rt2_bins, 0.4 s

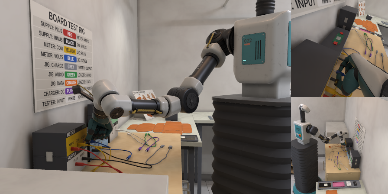R 557 -345 961, 35 -18 -92, -70 -70 -13, 0, tips 18 36 106, 19 56 108, 6 45 63, -10 43 56, -22 42 51. Base. Camera 929 462 1198, -61 -79 -8, -79 62 -1

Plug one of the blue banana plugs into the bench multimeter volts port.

0 132 125 129 128 128 128 255 128 128 128 128 128 128 128 128 128 128 128 128 128 128 128 128 128 128
